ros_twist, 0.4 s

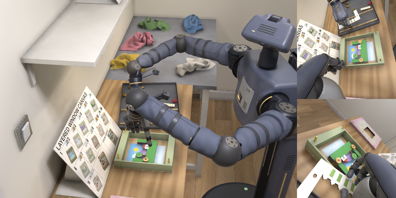R 534 -184 121, -2 1 -100, -3 100 1, 14, tips 18 27 107, 17 65 108, 7 45 63, -10 43 56, -22 42 51. L 561 187 311, -17 20 -97, -19 95 23, 96, tips 15 12 123, 21 -106 124, 4 -106 125, -13 -107 122, -28 -104 102. Base. Camera 653 1139 1165, -9 -81 -59, -99 13 -2

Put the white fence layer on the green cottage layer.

right_twist: {linear: {x: -0.016, y: 0.116, z: 0.001}, angular: {x: 0.00, y: -0.03, z: 0.86}}
right_gripper: {position: 0.000}
right_thumb: {thumb_x: 0.000, thumb_y: 0.000, thumb_z: 0.000}
right_index: {index_x: 0.000, index_y: 0.000, index_z: 0.000}
right_middle: {middle_x: 0.000, middle_y: 0.000, middle_z: 0.000}
right_ring: {ring_x: 0.000, ring_y: 0.000, ring_z: 0.000}
right_little: {little_x: 0.000, little_y: 0.000, little_z: 0.000}
left_twist: {linear: {x: 0.000, y: 0.000, z: 0.000}, angular: {x: 0.00, y: 0.00, z: 0.00}}
left_gripper: {position: 0.096}
left_thumb: {thumb_x: 0.000, thumb_y: 0.000, thumb_z: 0.000}
left_index: {index_x: 0.000, index_y: 0.000, index_z: 0.000}
left_middle: {middle_x: 0.000, middle_y: 0.000, middle_z: 0.000}
left_ring: {ring_x: 0.000, ring_y: 0.000, ring_z: 0.000}
left_little: {little_x: 0.000, little_y: 0.000, little_z: 0.000}
cmd_vel: {linear: {x: 0.000, y: 0.000}, angular: {z: 0.000}}
